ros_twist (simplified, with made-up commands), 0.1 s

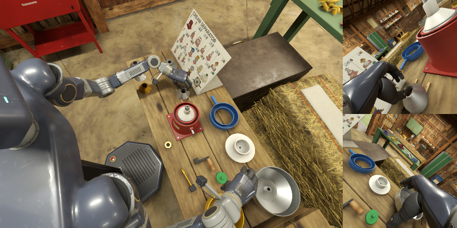R 423 -400 216, 25 0 -97, 97 0 25, 96, tips 15 -12 123, 21 106 124, 4 106 125, -13 107 122, -28 104 102. L 593 102 78, 22 -29 -93, -55 75 -36, 28, tips 15 -26 125, 24 -69 125, 6 -69 126, -10 -41 64, -22 -40 58. Base. Camera 229 -263 864, 23 32 -92, 80 -60 -1

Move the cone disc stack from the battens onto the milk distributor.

right_twist: {linear: {x: 0.000, y: 0.000, z: 0.000}, angular: {x: 0.00, y: 0.00, z: 0.00}}
right_gripper: {position: 0.096}
right_thumb: {thumb_x: 0.000, thumb_y: 0.000, thumb_z: 0.000}
right_index: {index_x: 0.000, index_y: 0.000, index_z: 0.000}
right_middle: {middle_x: 0.000, middle_y: 0.000, middle_z: 0.000}
right_ring: {ring_x: 0.000, ring_y: 0.000, ring_z: 0.000}
right_little: {little_x: 0.000, little_y: 0.000, little_z: 0.000}
left_twist: {linear: {x: 0.000, y: 0.000, z: 0.000}, angular: {x: 0.28, y: 0.29, z: 0.47}}
left_gripper: {position: 0.073}
left_thumb: {thumb_x: 0.000, thumb_y: 0.085, thumb_z: 0.001}
left_index: {index_x: 0.000, index_y: -0.083, index_z: 0.001}
left_middle: {middle_x: 0.000, middle_y: -0.083, middle_z: 0.001}
left_ring: {ring_x: 0.000, ring_y: 0.010, ring_z: 0.011}
left_little: {little_x: 0.009, little_y: 0.012, little_z: 0.009}
cmd_vel: {linear: {x: 0.000, y: 0.000}, angular: {z: 0.00}}
